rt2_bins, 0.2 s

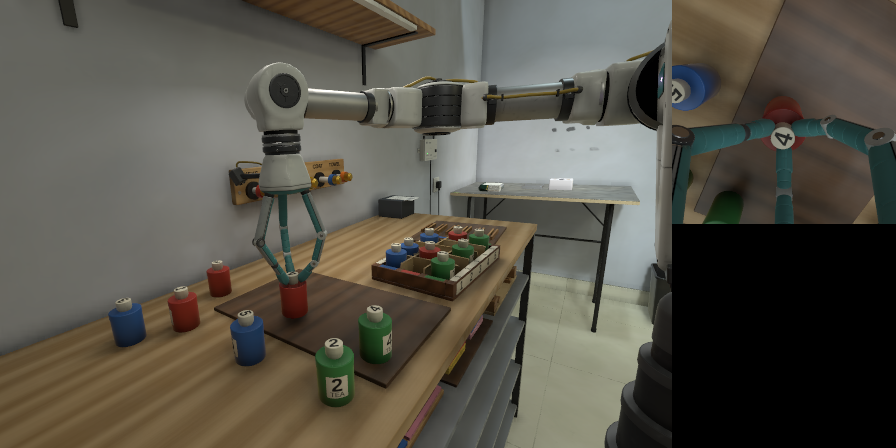R 518 260 91, 0 0 -100, 0 -100 0, 17, tips 0 -16 199, 12 7 199, -12 7 199. Base. Camera 104 604 303, 65 -72 -23, -75 -66 -5

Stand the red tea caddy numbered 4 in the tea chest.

0 128 128 136 128 128 128 252 128 128 128 128 128 128 128 128 128 128 128 128
